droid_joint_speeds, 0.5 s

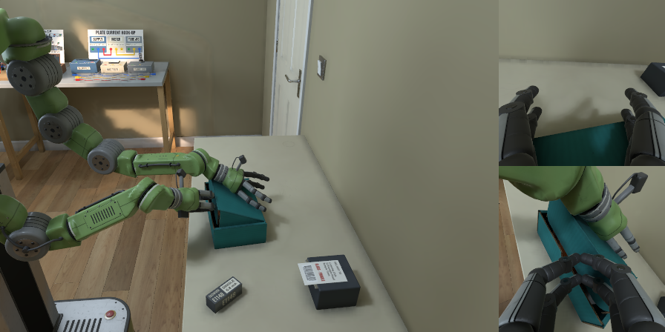R joints -8 -13 34 92 53 -76 43, 586 -9 916, 62 57 -54, 78 -42 46, 0, tips 19 -8 145, 18 5 145, -18 6 145, -18 -6 146. L joints -12 14 24 59 4 -39 112, 775 60 898, 89 -13 -44, -11 -99 8, 126, tips 18 73 147, 18 -73 146, -18 -73 147, -18 73 147. Torso joints 692. Base. Camera 599 -956 1604, 10 86 -50, 99 -11 2

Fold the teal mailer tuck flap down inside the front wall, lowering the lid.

[0.01, -0.13, 0.05, 0.13, 0.03, -0.07, 0.03, 1.00, 0.000, 0.000, 0.000, 0.000, 0.000, 0.000, 0.000, 0.002, 0.001, 0.000, -0.002, 0.000, -0.02, -0.03, -0.09, 0.03, -0.29, 0.32, 0.07, 0.00, 0.000, 0.000, 0.000, 0.000, 0.000, 0.000, 0.000, 0.000, 0.000, 0.000, 0.000, 0.000, 0.000, 0.000, 0.000, 0.000]
